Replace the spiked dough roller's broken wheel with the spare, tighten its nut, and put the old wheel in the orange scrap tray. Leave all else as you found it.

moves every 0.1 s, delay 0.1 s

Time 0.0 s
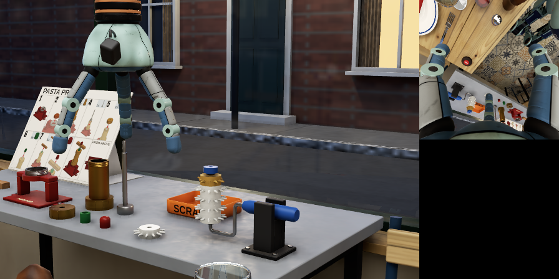C509 R469530452499600500412500547142t500418647i571541647m429541647e388439445

hold
B505500500
B517500500
B533500500
B546500500
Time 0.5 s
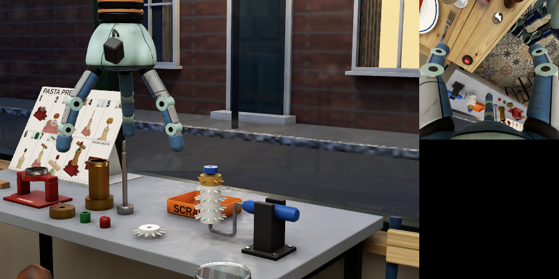C509 R471530457500600500412500547142t500418647i571541647m429541647e391439451

B553500500
B554500500
B549500500
B538500500
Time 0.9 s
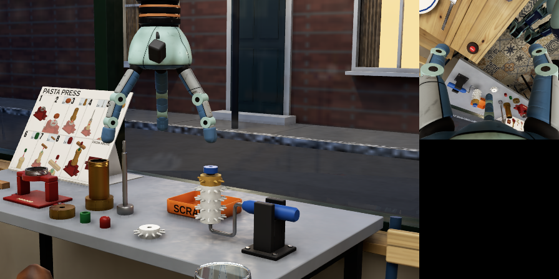C509 R481530477499600499412500547142t500418647i571541647m429541647e399439467

B524500500
hold
hold
R501502511500507500500t500502500i498499500m502499500 B500500500
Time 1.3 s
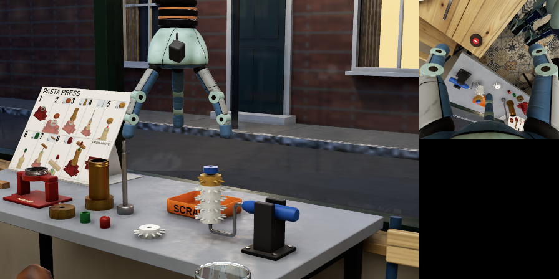C509 R486530484499600499412500547142t500418647i571541647m429541647e405439477

R505505530500515500500t500512500i490494500m510494500
R509509548500522500500i490494500m510494500
R508510553500527500500t500510499i491495499m509495499
R508509554501529499500t500507499i491495499m509495499
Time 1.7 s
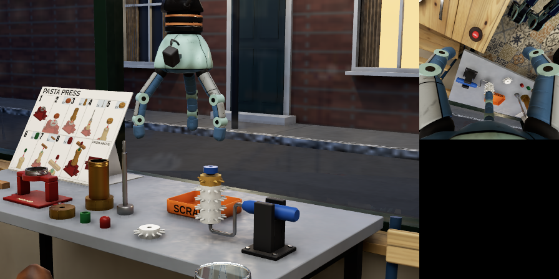C509 R488533502499600499430500572123t500430647i560535647m440535647e410441481

R509510558501530499500t500506500i490495500m510495500
R510511561501531500500t500506500i489494500m511494500
R510511560501531500500t500506500i489494500m511494500
R510511560502531499500t500507500i490494500m510494500
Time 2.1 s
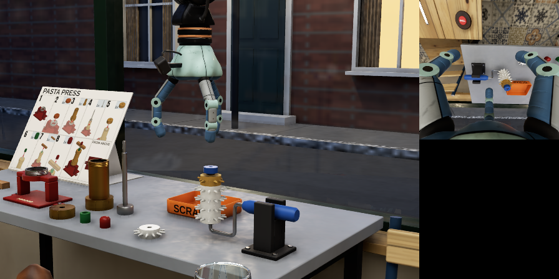C509 R493537527499600498470501595100t500438646i548528647m452528647e420448491

R509511559502530499500t500508500i490494500m510494500
R509511560501530500500t500508500i490494500m510494500
R510512558501530500500t500509500i490494500m510494500
R509516554501531500500t500509500i496497500m504497500
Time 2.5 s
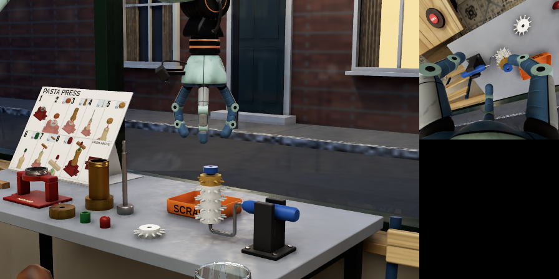C509 R497542553500600499515501599075t500448646i537521647m463521647e430459503

R507520547501531499500t500511500i496498500m504498500
R505524529502525499500t500511500i498499500m502499500
R502525510502517500500t500509498i486492496m514492496
R501515500501509500500t500503500i499499500m501499500
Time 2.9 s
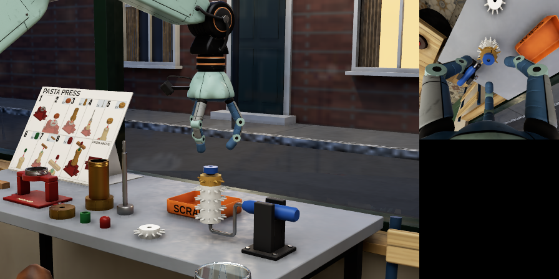C509 R499552566500600499550501587059t500461646i531518646m469518646e435469512

R500505499t500511498i487493496m513493496
Rt500500501i506503502m494503502
hold
hold
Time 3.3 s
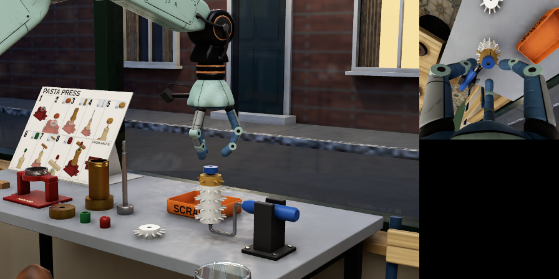C509 R499553566500600499552500586053t500464646i529517646m471517646e435469512

R500505499t500504501i497498501m503498501
R499510497t500504500i496498500m505498500
R498513497t500505500i495497500m505497500
R498513497t500505500i495497500m505497500
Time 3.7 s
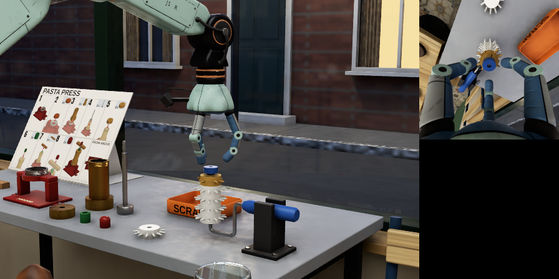C509 R499556565500600500552500586050t500466647i528516647m472516647e435469512

R499512498t500505500i495497500m505497500
R500509499t500505500i495497500m505497500
R500505500t500505500i495497500m505497500
R500503500t500505500i495497500m505497500
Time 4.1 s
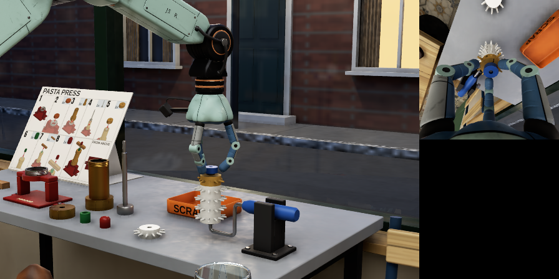C509 R498561564500600500552500586036t500473647i522513647m478513647e436470512

Rt500505500i495497500m505497500
Rt500505500i495497500m501500500
Rt500505500i499500499m500500499
Rt500505500
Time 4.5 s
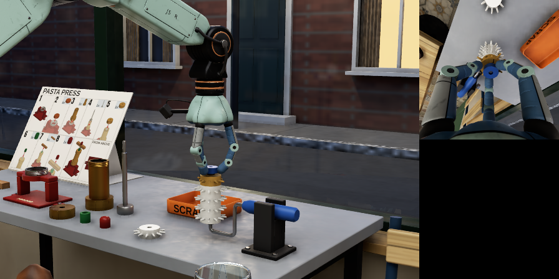C509 R498561564500600500552500586029t500478647i520511648m479512648e436470512

Rt500505500
Rt500505500
R500500500500499500500t500505500
R500500500500495500500t500507497i490494496m510494496
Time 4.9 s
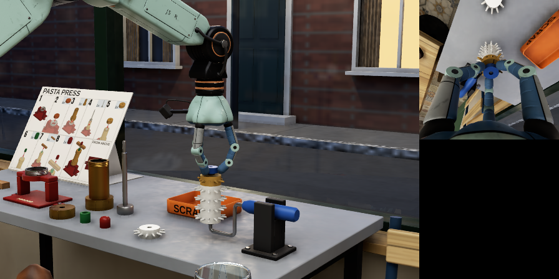C509 R498561564500600500551500586027t500483647i520512647m479512647e436470512

R500500500500488500500t500514492i480488489m520489489
R500500501500481500500t500520487i473484483m528485483
R500499500500474500500
R500499500500467499500t500519489i476483484m528490484
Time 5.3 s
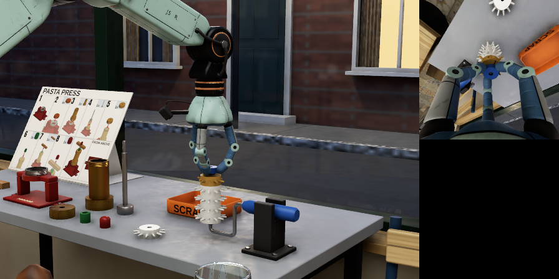C509 R498561564500600500527500596022t500486645i516513646m478506645e436470512

R501499500500460499500t500518490i479481485m530493485
R501498501500454500500i481478485m532497485
R501498502500449500500m533500485
R501499502500448499500i483481486m535501484
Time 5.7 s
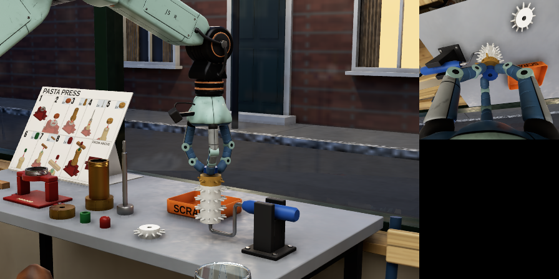C509 R498561564500600500461500592021t500486645i514510645m476504646e436470512

R500499502500448499500
R497499502500447500500i478489486m533496483
R495499501500447500500i476493487m531493483
R494499499499448500500i475495487m529492484
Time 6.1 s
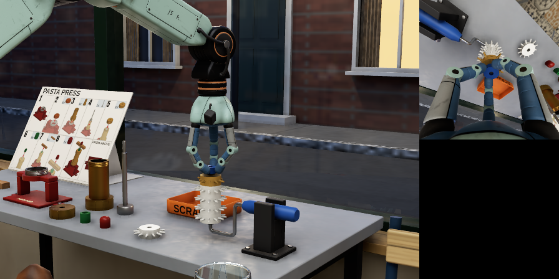C509 R500561565501600501407500538021t500485646i519503645m481510646e436470512

R494499499499448500500
R494499498499448500500t500519489i475493485m526487484
R494499497499451501500
R494499497499470501500
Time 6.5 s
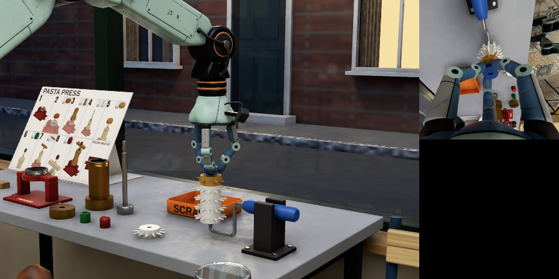C509 R500561565501600501407501463022t500483646i518503644m479505645e436470512

R495499497500489501500i476493486m527493485
hold
hold
R495499497499503500500t500516492i482494491m521495490
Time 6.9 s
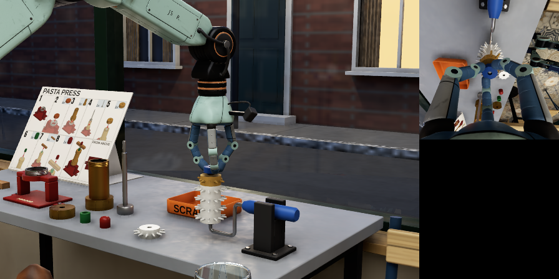C509 R500561565500600501411501454022t500483646i518503644m479505645e436470512

R495499497499506500500t500506498i493498498m508498498
R495499497499514501500t500499500i501501500m499500500
R496499497500525501500t500498500i502503500m497501500
R497500497500540501500t500497499i504504500m496503500
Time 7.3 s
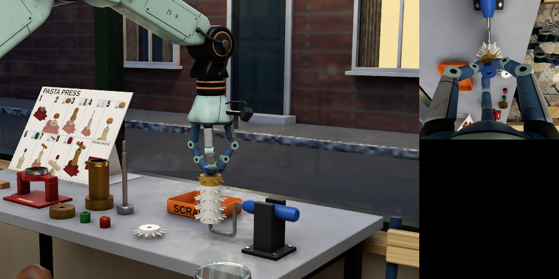C509 R499561565501600501404501473027t500479648i520502645m477504646e436470512

R498501498500552501500t500494499i506508501m495507500
R499501499500557501500t500495498i503508501m497508500
R500500500500558501500i501507501m500506500
R500500500500557501500t500499500i499504501m503503501
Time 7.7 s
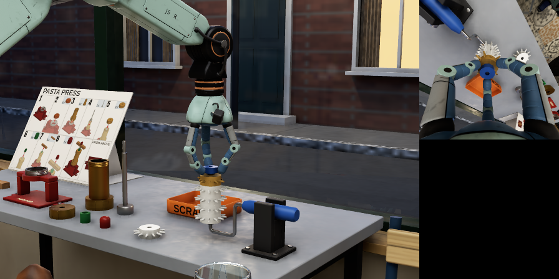C509 R498561564500600500415500552039t500473646i524511646m474512646e435470512

R500500500500557500500
R500500500500558500500
R500500500500558501500m501500500
R500500500500557501500
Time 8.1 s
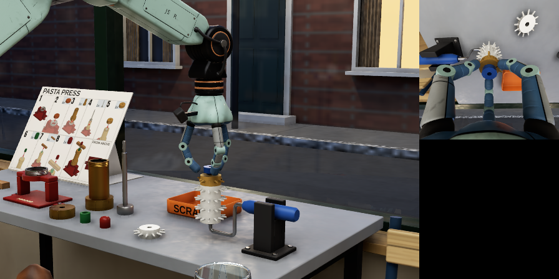C509 R498561564500600500485500599038t500473646i523513646m476513647e436470512

R500500500500556500500
R500500500501557500500i500501500
R500500500501557500500
R500500500500557501500
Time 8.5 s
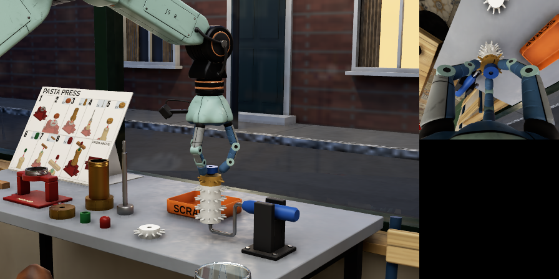C509 R498561564500600500556500583038t500473646i523513646m477513647e436470512

R500500501500558501500
R500500500500558500500
R500500500500557500500
R500500500501557500500
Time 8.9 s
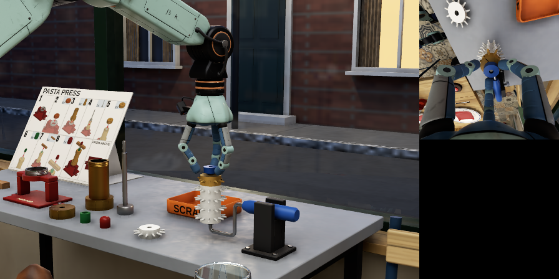C509 R498561564500600499600500499038t500473646i523514646m477513647e436470512

R500500500501556500500
R500500500500556501500
R500500500500558501500
R500500500500558500500
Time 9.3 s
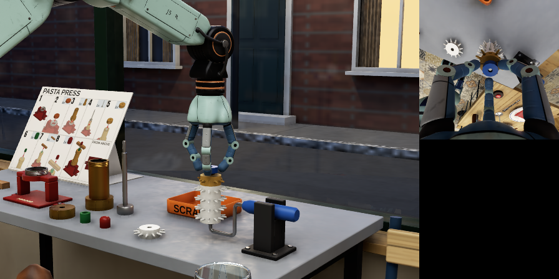C509 R498561564499600500573500431038t500473646i523514646m477513647e436470512

R500500500500557500500
R500500500500557500500
R500500500500557500500
R500500500500557500500
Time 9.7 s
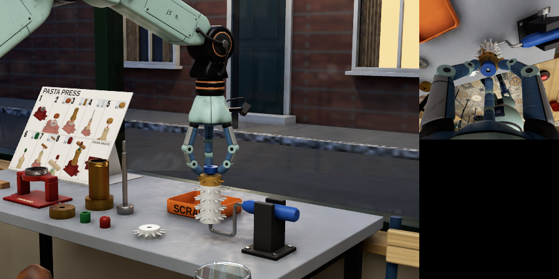C509 R498561564500600500484500401038t500473646i523514646m477513647e436470512

R500500500500554500500
R500500500500533500500
R500500500500512500500
hold
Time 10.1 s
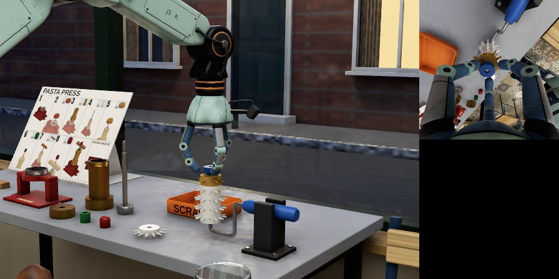C509 R498561564500600500437500422038t500473646i523514646m477513647e436470512

hold
R500500500500498500500t500504500i496497500m505498500
R500500501500497500500
R500500501500496500500t500504500m504498500
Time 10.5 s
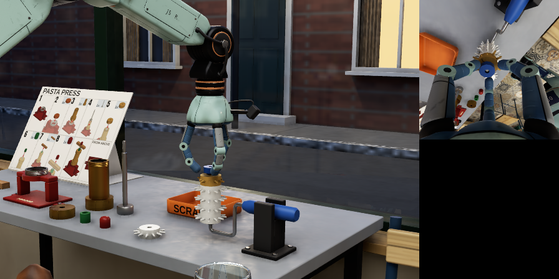C509 R499561565500600500439500421033t500475647i521512647m480512647e436470512

R500500501500496500500t500499500i496498500m504497500
R500500501500492500500i496498500m504497500
R500500501500485500500i496498500m504497500
R501500501500468500500t500501500i499500500m501500500
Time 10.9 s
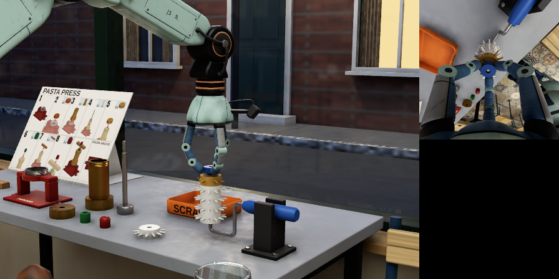C509 R499561565500600500450500413028t500474647i518511647m483509647e436470512

R501500501500451500500t500506498i494496496m507497496
R501500501500444500500t500511496i488491493m513493493
R500500500500443499500t500513494i484489490m517491490
R500500500500441499500t500511496i484489491
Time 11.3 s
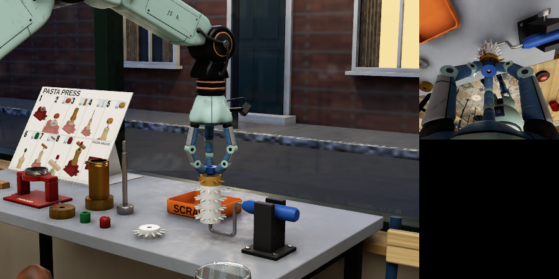C509 R499561565500600500527500404024t500478645i517512646m484508646e436471512

R500499501500442500500t500510496
R500499501500441500500
R500499501500441500500
R499499501500442500500
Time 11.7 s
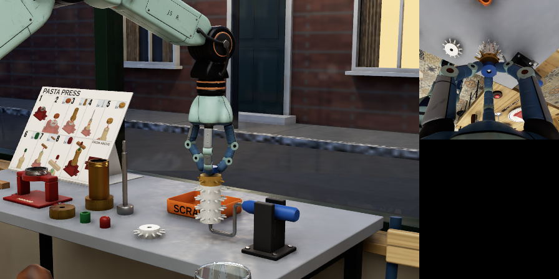C509 R499561565500600500587500450024t500479645i516512646m484508646e436471512

R499500501500443500500
R499499501500442500500i485488491m517493491
R498499501500441500500
R498500500500441500500
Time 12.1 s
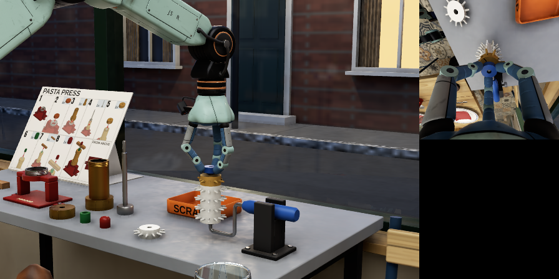C509 R499561565500600500590500544024t500479645i516512646m483508646e436471512

R498500500500442499500
R498499500500443499500
R498499500499442500500
R498500499499441500500
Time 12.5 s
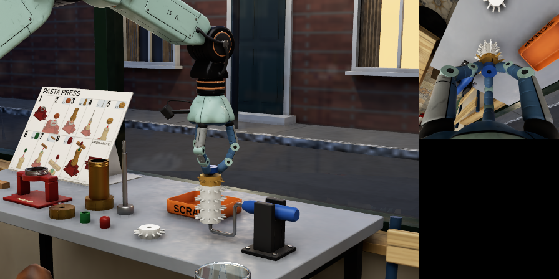C509 R499561565500600500523500597024t500479645i516512646m483509646e436471512

R498500499500442500500
R498500499500441500500i486488492m517494492
R498500499499443499500
R499500499499442499500
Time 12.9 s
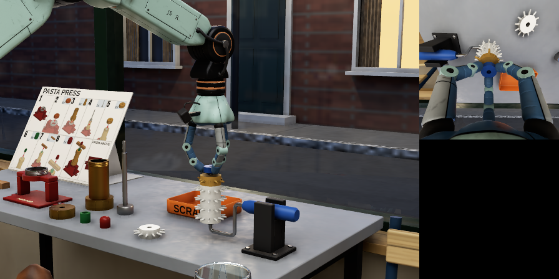C509 R499561565500600500449500586024t500479645i516512646m483509646e436471512

R499500498499441500500m518493491
R499500498500442500500
R500500498500441500500
R500500498500442500500
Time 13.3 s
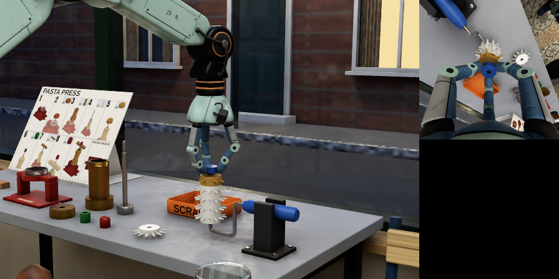C509 R499561565500600501400500505024t500479645i516511646m483509646e436470512

R500500499500446499500
R500500499500467499500
hold
R501500499499498500500i485490492
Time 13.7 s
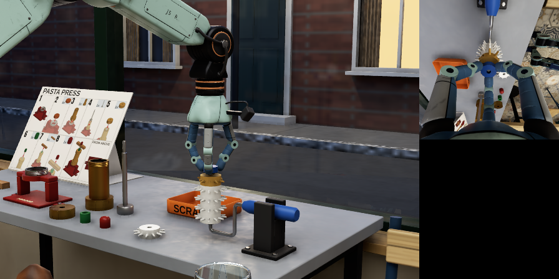C509 R499561565500600501411500455024t500478645i516511646m484509646e436470512

hold
R501500499500500500500
Rt500507497i488493494m513495494
R500500499500502500500t500502499i496497498m505498498
R500500499500506500500t500499500i501500500m499501500
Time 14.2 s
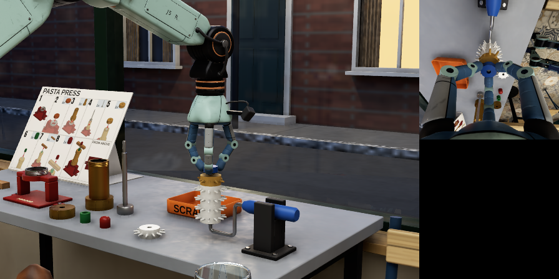C509 R499561565500600500411500455024t500478645i516511646m483509646e436470512

R501500499500515500500t500497500i503502500m497502500
R501500499500525500500t500497500i503502500m497502500
R500500500500540500500t500497500
R500500501500551501500t500501500
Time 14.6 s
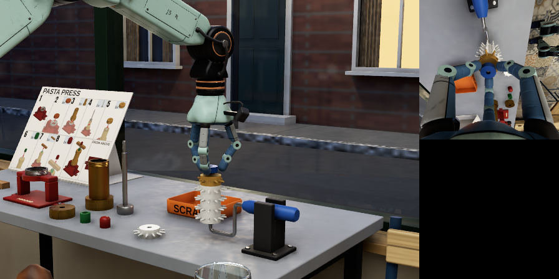C509 R499561565500600500400500492032t500475646i519513646m480511646e436470512

R500500501500555501500t500501500
R500500500500557500500i502501500m497501500
R500500500500557500500t500499501i503501500m497502500
R500500500501558500500
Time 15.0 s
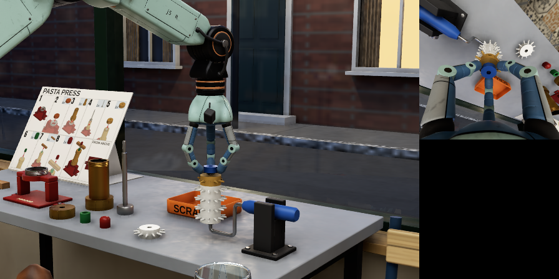C509 R499561565500600500421500561033t500476646i521514646m479511646e436470512

R500500500501557500500t500498500i502500500
R500500500500558501500t500499500
R500500500500558501500t500499500
R500500500500557501500
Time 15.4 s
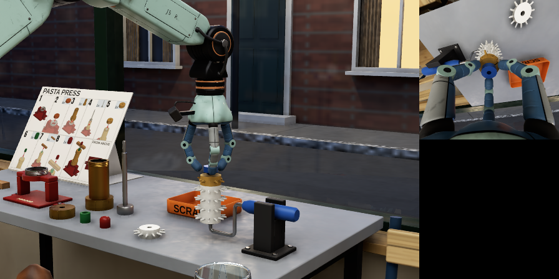C509 R499561565500600500507500600037t500474646i523514646m477513646e436471512

R500500500500557500500
R500500500500557500500
R500500500501558500500
R500500500501557500500
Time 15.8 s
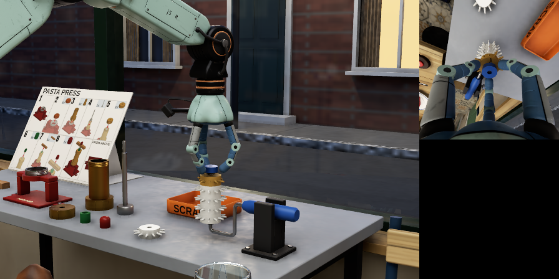C509 R499561565500600499580500560037t500473646i523514646m477513646e436471512

R500500500500557501500
R500500500500557501500
R500501500501557500500
R500500500501558500500
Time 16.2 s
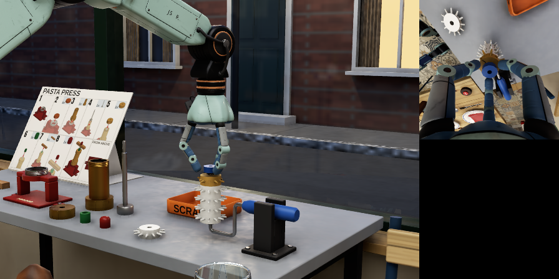C509 R499561565500600499599500488037t500473646i523514646m477513646e436471512

R500500500500557500500
R500500500500556501500
R500500500500557501500
R500500499500557500500
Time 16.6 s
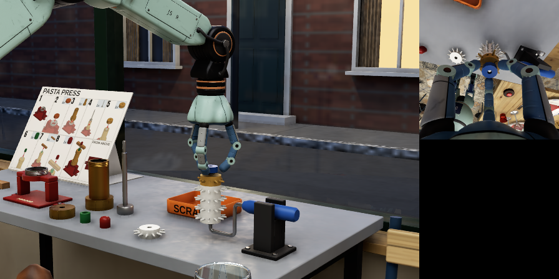C509 R499561565499600500547500412037t500473646i523514646m477513646e436471512

R500500500500558500500
R500500500500557500500
R500500500500557500500
R500500500500553500500
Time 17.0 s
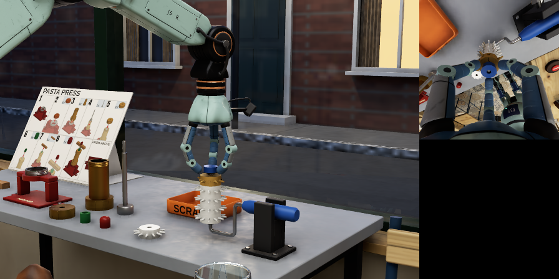C509 R499561565500600500462500407037t500473646i523514646m477513646e436471512

R500500500500533500500
hold
hold
hold
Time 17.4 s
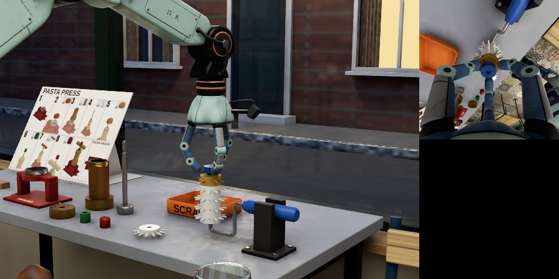C509 R499561565500600500437500422037t500473646i523514646m477513646e436471512

R500500500500498500500t500504500i497498500m504498500
R500500500500497500500
R500500500500497500500t500504500i497498500m504498500
R500500500500496500500t500504500i497498500m504498500
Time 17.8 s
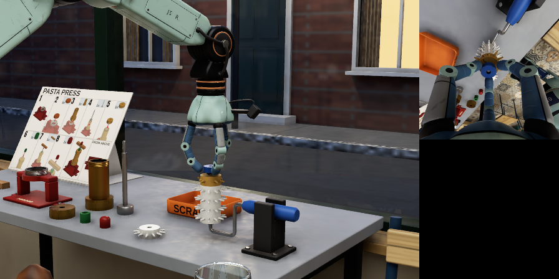C509 R499561565500600500440500420031t500477646i521512646m480511646e436471512

R500500501500492500500t500504500i497498500m504498500
R500500500500485500500t500499500i497498500m504498500
R500500500500468500500i496498500m500501500
R500500500500451500500t500505498i495497498m506497497
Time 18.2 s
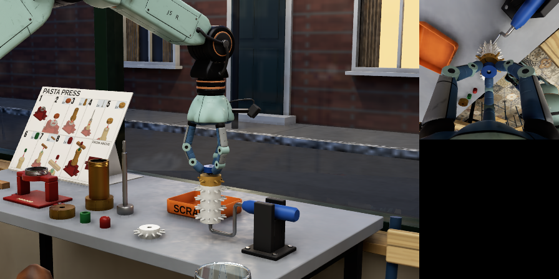C509 R499561565500600500456500410027t500477647i518511647m482510647e436471512

R500500500500444500500t500511496i489493495m513494494
R500500501500443500500t500515494i485489491m517490491
R500500501500442499500
R500500500500441499500i486488491
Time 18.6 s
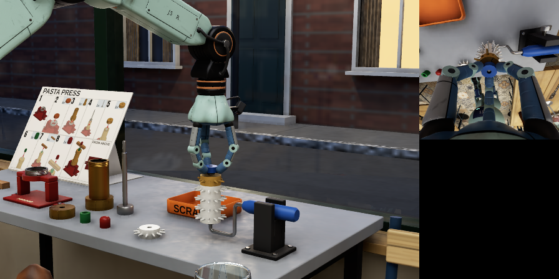C509 R499561565500600500547500412024t500480646i516513646m483510646e436471512

R500500500500442500500
R500500501500442500500i487487492m515491492
R500500501500441500500
R499499501500441499500
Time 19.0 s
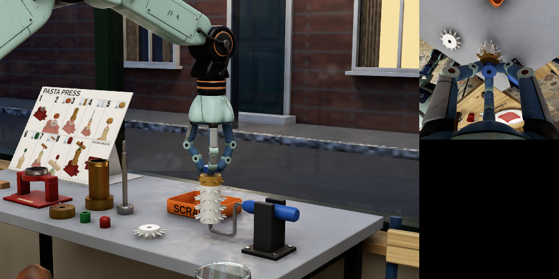C509 R499561565500600500595500470024t500480646i516513646m484509646e436471512

R499500501500442499500
R499500500500442500500
R499499500499442500500
R499500500499443499500
